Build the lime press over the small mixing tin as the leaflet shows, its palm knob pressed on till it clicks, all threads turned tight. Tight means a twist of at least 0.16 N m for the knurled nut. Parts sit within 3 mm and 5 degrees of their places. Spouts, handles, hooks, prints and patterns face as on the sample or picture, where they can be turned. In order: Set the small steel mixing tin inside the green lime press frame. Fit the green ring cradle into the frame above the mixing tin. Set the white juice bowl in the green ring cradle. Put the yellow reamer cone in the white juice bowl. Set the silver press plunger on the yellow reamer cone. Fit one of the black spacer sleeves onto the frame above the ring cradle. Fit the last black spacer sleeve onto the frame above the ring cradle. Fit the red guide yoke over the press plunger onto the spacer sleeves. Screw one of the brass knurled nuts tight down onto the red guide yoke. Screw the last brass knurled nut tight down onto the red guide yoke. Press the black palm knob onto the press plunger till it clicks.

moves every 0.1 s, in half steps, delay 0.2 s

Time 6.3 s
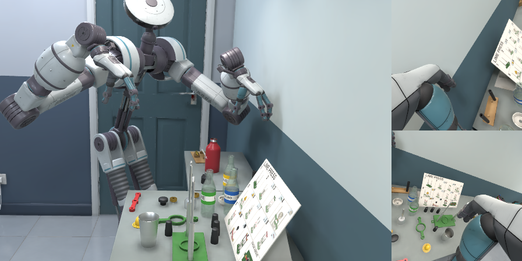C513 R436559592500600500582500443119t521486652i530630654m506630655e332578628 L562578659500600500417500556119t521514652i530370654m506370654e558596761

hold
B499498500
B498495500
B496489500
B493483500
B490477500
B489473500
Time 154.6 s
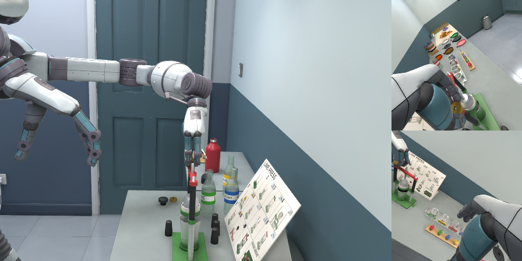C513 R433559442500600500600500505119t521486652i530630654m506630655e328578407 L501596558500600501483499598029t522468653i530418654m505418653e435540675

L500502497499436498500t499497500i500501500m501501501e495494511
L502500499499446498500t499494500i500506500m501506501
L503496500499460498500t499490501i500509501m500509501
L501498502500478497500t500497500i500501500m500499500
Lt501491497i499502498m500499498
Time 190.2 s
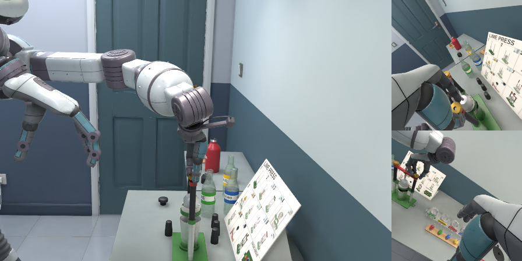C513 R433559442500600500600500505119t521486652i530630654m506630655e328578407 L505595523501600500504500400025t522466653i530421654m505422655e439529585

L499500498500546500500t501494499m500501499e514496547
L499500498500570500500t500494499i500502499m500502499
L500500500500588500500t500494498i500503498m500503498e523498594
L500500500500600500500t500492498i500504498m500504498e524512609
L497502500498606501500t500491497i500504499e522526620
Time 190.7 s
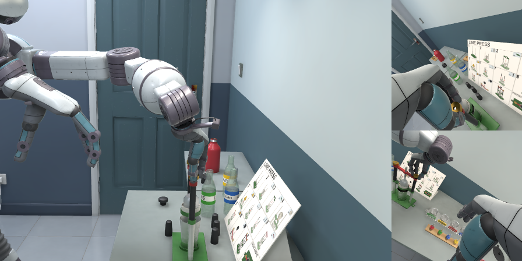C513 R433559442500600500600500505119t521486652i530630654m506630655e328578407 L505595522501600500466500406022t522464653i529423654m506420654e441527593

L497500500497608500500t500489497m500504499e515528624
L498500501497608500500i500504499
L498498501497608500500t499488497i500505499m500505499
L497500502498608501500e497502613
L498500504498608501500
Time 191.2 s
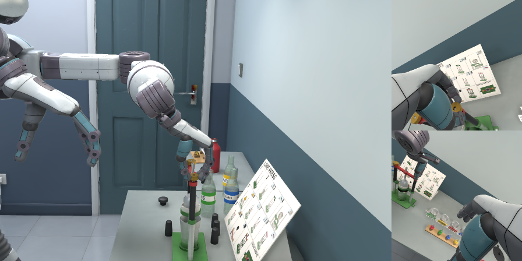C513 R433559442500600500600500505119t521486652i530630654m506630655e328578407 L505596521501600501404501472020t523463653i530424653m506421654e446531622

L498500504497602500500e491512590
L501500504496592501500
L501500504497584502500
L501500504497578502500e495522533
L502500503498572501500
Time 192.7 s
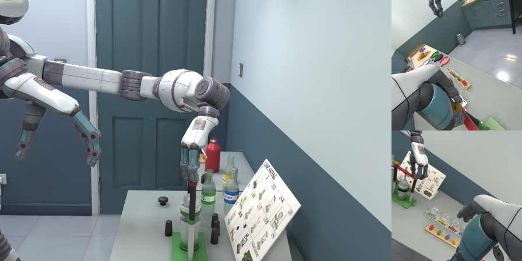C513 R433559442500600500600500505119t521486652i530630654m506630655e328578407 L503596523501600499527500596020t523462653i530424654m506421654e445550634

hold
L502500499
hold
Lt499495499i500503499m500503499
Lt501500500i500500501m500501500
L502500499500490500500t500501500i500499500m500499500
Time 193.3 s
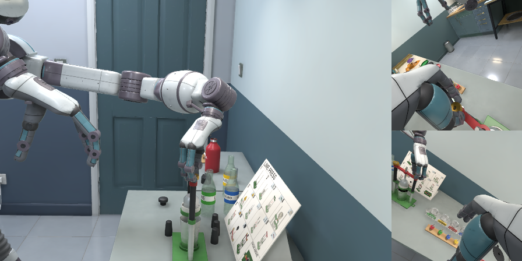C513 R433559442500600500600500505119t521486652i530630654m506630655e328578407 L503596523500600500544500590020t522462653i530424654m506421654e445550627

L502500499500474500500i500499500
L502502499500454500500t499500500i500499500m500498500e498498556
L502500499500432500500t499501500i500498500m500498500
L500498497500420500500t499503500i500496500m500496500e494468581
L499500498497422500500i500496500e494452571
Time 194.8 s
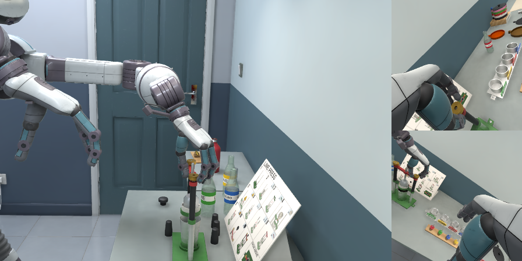C513 R433559442499600500600501505119t521486652i530630654m506630655e328578407 L504596522500600499410500544033t521468653i530416654m506416654e444541646

L504500499503392500500
L504500499504390499500e501500381
L502502499506390501500e496488375
L500500500506392501500e492474375
L501500502504392502500e486466377
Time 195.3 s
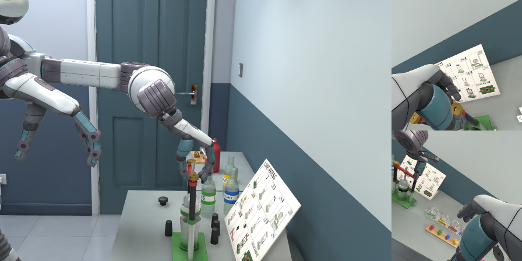C513 R433559442499600500600501505119t521486652i530630654m506630655e328578407 L505596522500600498412499453033t521469653i530415654m506416654e446541624

L501500504503396500500e480472384
L500496503503402500500i500499500m500501500e475462390
L497498502504420502500t500496500i500503500m500504500e474458405
L498498501504440502500i500505500m500505500e477464423
L500496500503466500500t500496500i500506500m500505500
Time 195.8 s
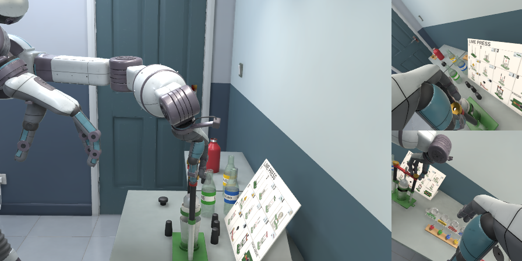C513 R433559442499600500600501505119t521486652i530630654m506630655e328578407 L506596523501600498482499402033t521469653i530415654m506416654e442534595

L500498500500486500500t500496500m500505500
Li500504500m500501500
Lt499500500
L500500500501514502500t500496499i500501500m500502499e502488506
L499502498501530502500t501491498i499503499m500504499
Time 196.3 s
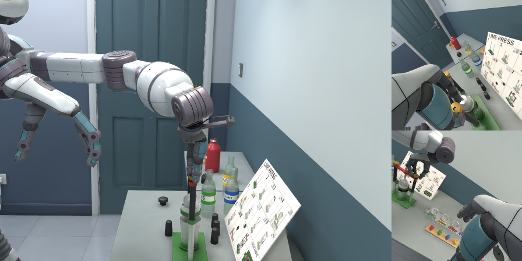C513 R433559442500600500600500505119t521486652i530630654m506630655e328578407 L506595523501600499504499400023t522465653i530422654m506421655e439530586

L499500498500554500500m500504499e517490554
L499500498500574500500t500495499i500501499m500503499e522498578
L500500500499592498500i500502499m501504498e524500599
L499500498499602498500t498494498i500503499e523512614
L497500500497606500500t499492498i500504499e520530624
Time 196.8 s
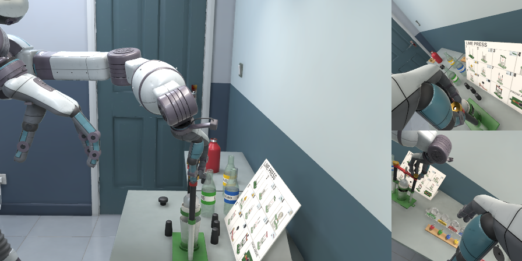C513 R433559442500600500600500505119t521486652i530630654m506630655e328578407 L505596522500600500462500408021t523463653i530423654m505421655e442528595

L497500500498608501500t499490497i500504499m500504499e514530623
L498498501498608501500t499489497i500505499m500505499
L498500501497608500500e501502618
L497500502497608500500t499487497i500505499m500506498
L498500504497608500500e492508602
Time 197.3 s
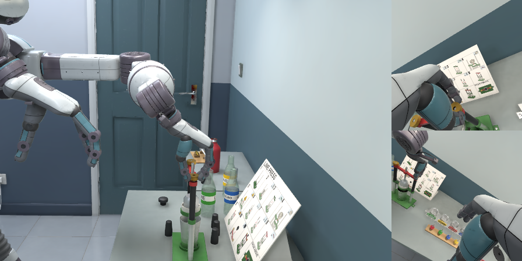C513 R433559442500600500600500505119t521486652i530630654m506630655e328578407 L505596521500600501405500468020t523463653i530424653m506422655e446532623

L498500504496600501500t498488497
L501500504496588501500
L501500504497580502500e493520545
L502500503498576501500
L502500503498572501500
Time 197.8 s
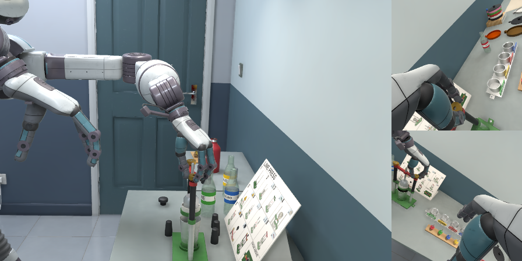C513 R433559442500600500600500505119t521486652i530630654m506630655e328578407 L503596522501600501420501560019t523462653i530424654m505422655e444534645

L502500503497570502500
L504500505498570501500
L504500505498570501500
L504500502500572503500
L504500502500578503500
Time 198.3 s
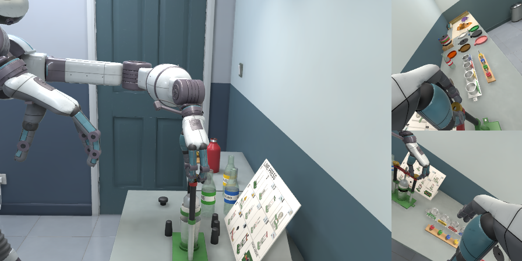C513 R433559442500600500600500505119t521486652i530630654m506630655e328578407 L503596522501600500466500594019t523462653i530424654m505422655e443542648

L504500502501582502500
L504500502500572500500
L503500500501556502500
L503500500501532502500
hold
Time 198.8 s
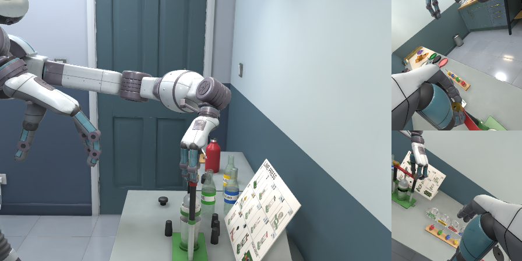C513 R433559442500600500600500505119t521486652i530630654m506630655e328578407 L503596523501600499535501594019t523462653i530424654m505422655e445550633

Lt497488496
hold
Lt497490497m501505498
Lt499496499i500502499m500502499
Lt501500500i500499500m499500500
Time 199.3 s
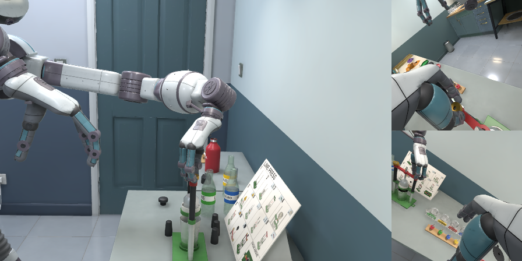C513 R433559442500600500600500505119t521486652i530630654m506630655e328578407 L503596523501600499544500590019t522462653i530424654m505421655e445550628

L502500499500486500500t500501500m500499500
L502500499500468500500i500499500
L502500499500446500500t499501500i500499500m500499500e497494561
L500500497500428500500t500502500i500497500m500498500
L500498497498420501500t499505500i500494500m500494500e494460578
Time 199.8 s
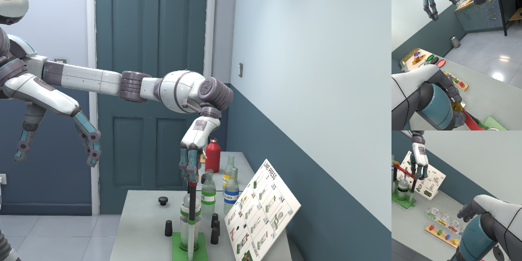C513 R433559442500600500600500505119t521486652i530630654m506630655e328578407 L503596523501600500530500595023t523464653i530423654m505420655e445551631

L500500497497422500500i499493500m500495500
L502498499497426500500t499503500
L499502498497428500500t499500500i500498500
L500500497500430500500e497490517
L502498496500432500500e498524501
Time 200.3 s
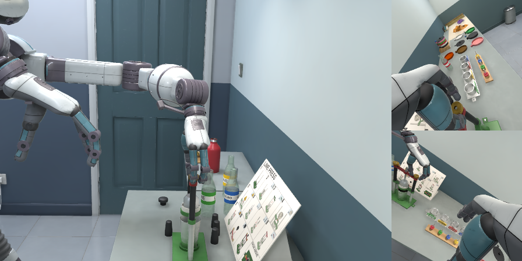C513 R433559442500600500600500505119t521486652i530630654m506630655e328578407 L504596522500600500465500594034t522469653i530415654m505415655e444542647

L502502496500428500500
L503500498499422498500
L503498498500416497500
L502500499502406499500
L502498496503398500500e511488416
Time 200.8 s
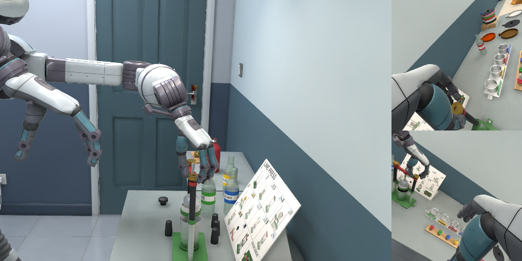C513 R433559442500600500600500505119t521486652i530630654m506630655e328578407 L504596522500600499415501553033t522469653i530415654m505415655e444541647

L505500496503392500500
L506500498504392499500e505496388
L504502499504392499500
L503500500504392499500e496482377
L501500502504390502500e489470375
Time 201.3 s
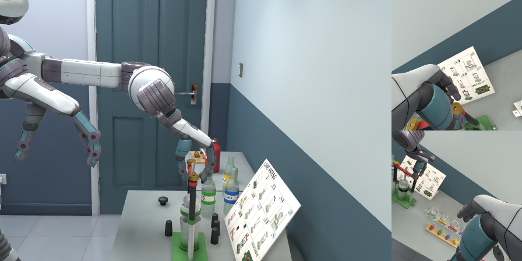C513 R433559442499600500600501505119t521486652i530630654m506630655e328578407 L505596522500600498406499466033t521469653i530415654m505415655e446541627

L501496504506392501500e483460377
L500500503504398502500e478472383
L500500503504408502500t500498500m501503499e475460393
L498498501504426502500t500495500i500503500m501506499e475460410
L498496501503448500500i500507501e481466435
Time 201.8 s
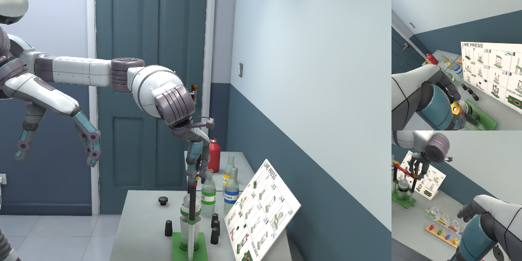C513 R433559442499600500600501505119t521486652i530630654m506630655e328578407 L506596522501600498471499404033t521469653i530415654m505415655e443535599

L498496501500472500500t500496500i500508500m500504500
L501496502500490500500t500501500i500504500m500499500
Lt500500499m499500500
L500500500501504502500t500495498i500502499m500501499
L500500500500516500500t501490498i499505499m500503499
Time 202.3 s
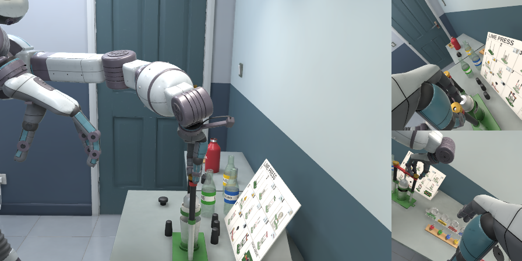C513 R433559442500600500600500505119t521486652i530630654m506630655e328578407 L506596523501600499503499400025t521466653i530422654m506419654e439529586

L499502498500536500500t501488498i499506498m501504499
L500500500500560500500e517488562
L498500501500580500500t500490497i500506498m500504499e523496584
L497500500500596500500t500489497e525504603
L499500498500604500500t500488497i500507499m500505499e521516615
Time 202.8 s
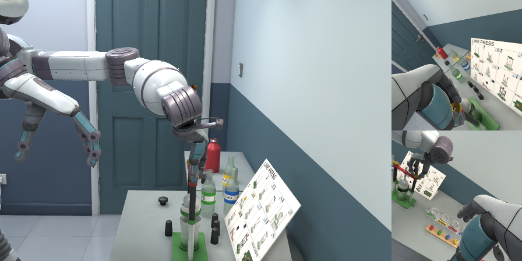C513 R433559442500600500600500505119t521486652i530630654m506630655e328578407 L506596522501600500472500404020t522463653i529424654m506420654e441527592

L497500500498608501500i500507498e517532623
L498500501497608500500
L498500501497608500500
L497500502497608500500
L497500502498608501500e493506611
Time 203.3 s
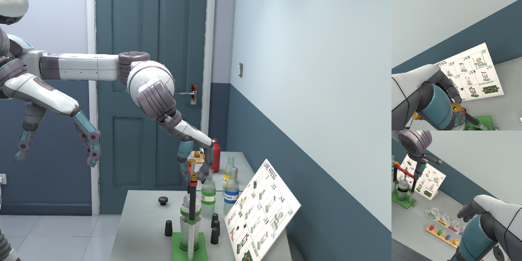C513 R433559442500600500600500505119t521486652i530630654m506630655e328578407 L505596521501600501407501464020t523463653i530425654m506421654e446531619

L498500504498606501500
L499500506496596501500e490514579
L501500504496586501500t498487496
L501500504496580501500
L502500503497576502500
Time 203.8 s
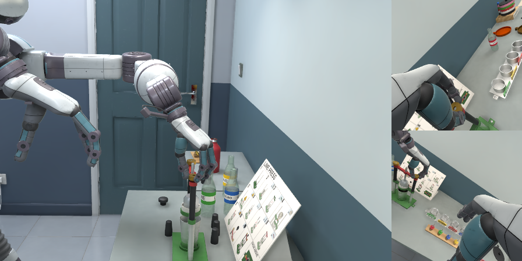C513 R433559442500600500600500505119t521486652i530630654m506630655e328578407 L504596522501600501414500551019t523463653i530425654m506421654e444533643

L502500503498572501500
L502500503498570501500e500534497
L502500503498570501500
L504500502500570503500
L505500504500572503500
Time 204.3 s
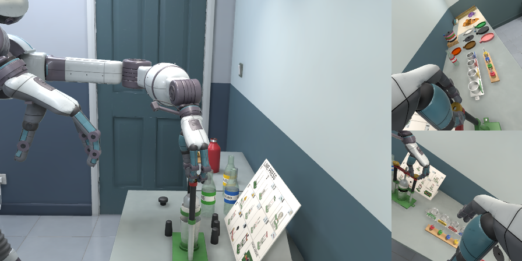C513 R433559442500600500600500505119t521486652i530630654m506630655e328578407 L503596522502600500463500593019t522462653i530425654m506421655e443540648

L505500504500578503500
L504500502498580501500
L504500502500568500500
L503500500501550502500t498489497m500505498
L503500498501526502500
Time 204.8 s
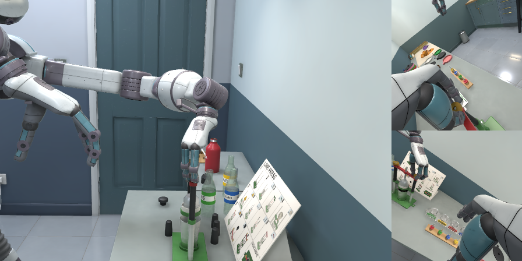C513 R433559442500600500600500505119t521486652i530630654m506630655e328578407 L503596523501600499522500597019t522462653i530424654m506421655e444550636

L503500498501510502500
hold
hold
Lt498492498i500504499m501503499
L502500499500496500500t499498500i500501500m500501500
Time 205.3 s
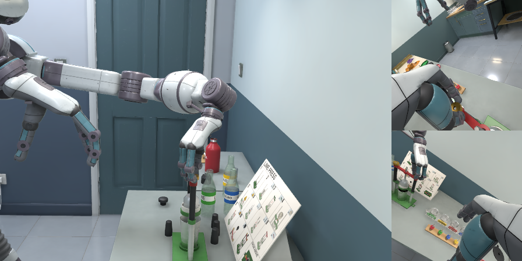C513 R433559442500600500600500505119t521486652i530630654m506630655e328578407 L503596523501600499545500590019t522462653i530425654m505421654e445550627

L502500499500482500500t500501500i500499500m500499500
L503500498500464500500
L502500499500440500500i500499500m500499500e498494566
L500500497500424500500t500501500i500499500m500499500
L500500497498420501500t500503500i500497500m500496500
L500500497497424500500t499504500i500496500e495466558
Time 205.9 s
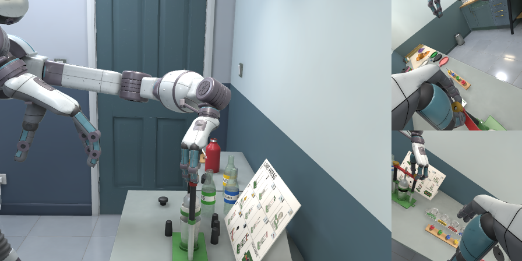C513 R433559442500600500600500505119t521486652i530630654m506630655e328578407 L504596523501600500522499598023t523465653i531423654m505420654e445550635

L500500497497428500500
L500500497499428498500t500501500e497468530
L500502497500428500500i499498500m500499500e496508515
L500500497499428498500t499500500i499498500
L502502499500424500500
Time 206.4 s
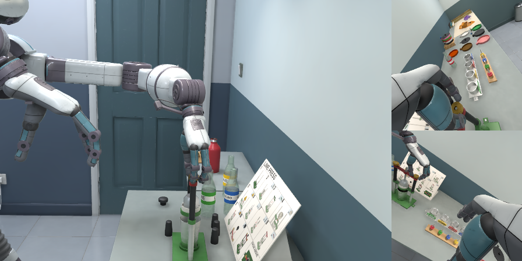C513 R433559442500600500600500505119t521486652i530630654m506630655e328578407 L504596522500600500457500590031t522468653i531418654m505416654e443542648

L503498498500420500500i500498500
L502500496500414500500
L503502498502404499500t500501500
L503500498503394498500e510492411
L506500498503390498500
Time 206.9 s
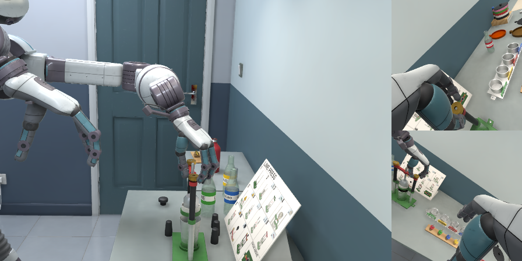C513 R433559442499600500600501505119t521486652i530630654m506630655e328578407 L504596522499600499409500542033t521468653i530416654m505415655e444542644

L503500498504392499500e503498384
L503502500503392500500e500488380
L503502500503390500500e495472376
L501502502504390502500e489464375
L500498503506394501500e482472380
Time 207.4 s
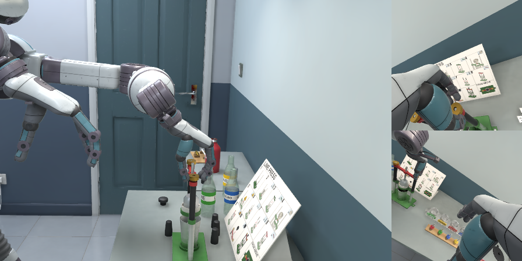C513 R433559442499600500600501505119t521486652i530630654m506630655e328578407 L505596522500600498412499452033t521469653i530415654m505415655e446541620

L500498503506400501500e477468386
L500498503504412502500t500498500i500501500m500503500e474458398
L500496503503432500500t500496500i500505500m500505500e476456419
L500496503501454502500t500496500i500508500e480470445
L498498501500478500500t500496500i500504500m500505500
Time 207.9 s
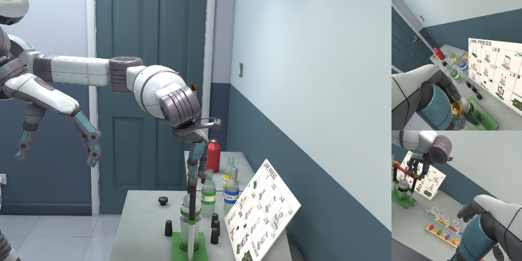C513 R433559442499600500600501505119t521486652i530630654m506630655e328578407 L506596522501600499483499402033t521469653i530415654m505416654e442533592

Lt500497500i500504500m500504500
L500500500i500500499m500501500
L500500500501508502500t500494498i500503499m501502498
L500502500501522502500t501489497i500505498m501503498
L502502499500542500500t501491498e513496542
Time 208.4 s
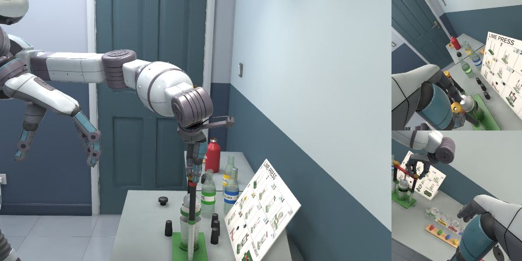C513 R433559442500600500600500505119t521486652i530630654m506630655e328578407 L505596523501600499503499400023t521465653i530422654m505421655e439529586

L500500500500566500500t500492498i500504499m500504499
L500500500500586500500t500491498i500505499e522496592
L499500498499600498500t500490498m500505499e524510609
L499500498497604500500t500489497i500505499e522522620
L499500498497606500500t500488497i499506499m500505498e515530624
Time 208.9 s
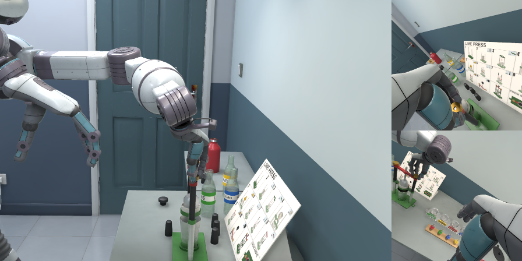C513 R433559442500600500600500505119t521486652i530630654m506630655e328578407 L505596522500600500468500405020t522463653i530424653m506421654e442527597

L498500501498608501500t500487497m500506498
L498500501498608501500
L498500501497608500500e497502616
L497500502497608500500
L498500504497604500500e491512593
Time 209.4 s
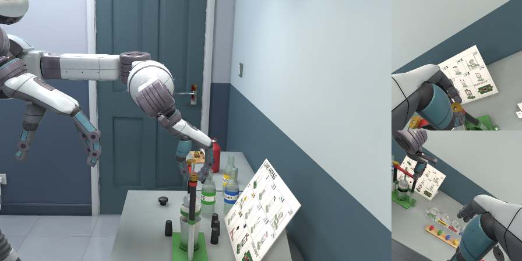C513 R433559442500600500600500505119t521486652i530630654m506630655e328578407 L505596521500600501402500479020t522463653i529425654m505422654e446532626

L498502504497592502500
L501500504497584502500
L501500504497578502500e494522536
L501502504497572502500
L502502503498570501500
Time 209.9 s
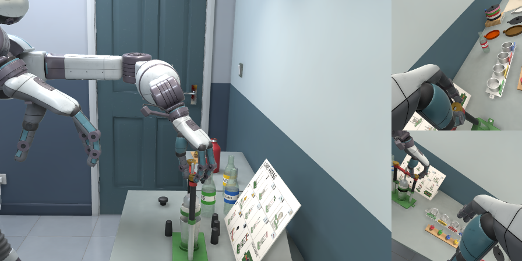C513 R433559442500600500600500505119t521486652i530630654m506630655e328578407 L504596522501600501421500561019t523463653i529424654m505422655e444534646

L502502503498570501500
L502500503498570501500
L502502503500570503500
L504502502500574503500t498488497i500507498
L504502502501580502500
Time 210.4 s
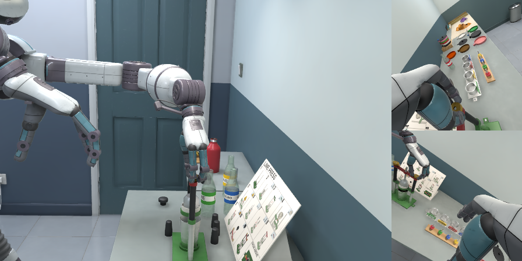C513 R433559442500600500600500505119t521486652i530630654m506630655e328578407 L503596522502600500473500596019t523462653i529424654m505422655e444543647

L504502502501578502500
L504502502501564502500
L503502500501542502500
L503500500501520502500
hold
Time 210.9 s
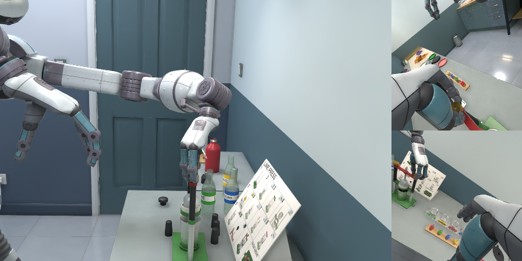C513 R433559442500600500600500505119t521486652i530630654m506630655e328578407 L503596523502600499536500593019t523463653i530424654m505422655e445550631

hold
L502502499501498502500t498491497i500506498m501504498
L502502499501494502500t499497499i500502499m500502499
L502502499501482502500t500501500i500499500m500499500
L502502499500464500500e498498541
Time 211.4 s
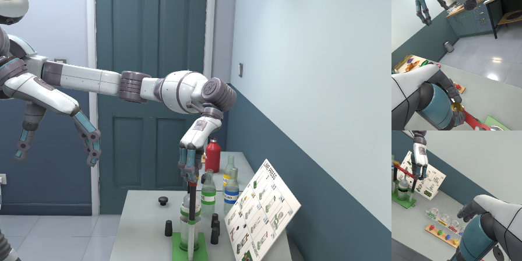C513 R433559442500600500600500505119t521486652i530630654m506630655e328578407 L503596523501600499545500590019t522463653i530424654m505422655e445550628

L502502499500442500500i500499500m500499500
L502500499498424501500t500501500i500499500m500499500e494484578
L500502497498420501500t500502500i500497500m500497500
L500500497497422500500t499506500i500493500m500494500
L500500497497426500500t499504500i499492500m500495500
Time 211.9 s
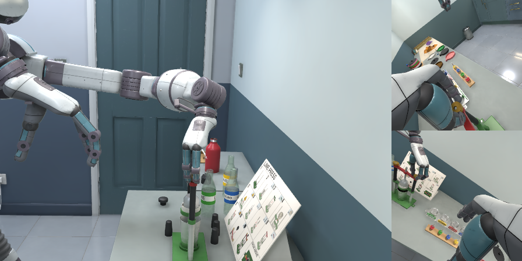C513 R433559442500600500600500505119t521486652i530630654m506630655e328578407 L503596523501600501508499600023t523465653i530422654m505420655e444549639

L500500497497428500500i500495500e498472531
L499500496498428501500i500499500m501500500e498504514
L500502497498426501500
L503500498500422500500
L505498496500420497500
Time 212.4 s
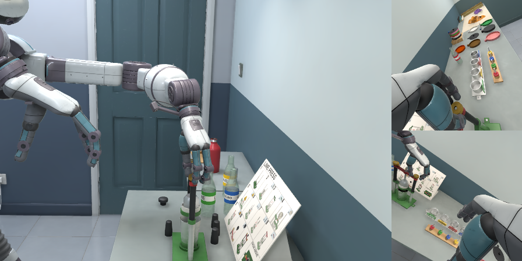C513 R433559442500600500600500505119t521486652i530630654m506630655e328578407 L504596522500600500446500584034t522469653i530414654m505415655e443543649

L502500496502414499500
L502502496502404499500
L505500496502394499500
L505502496502390499500e509496395
L504502499503390500500
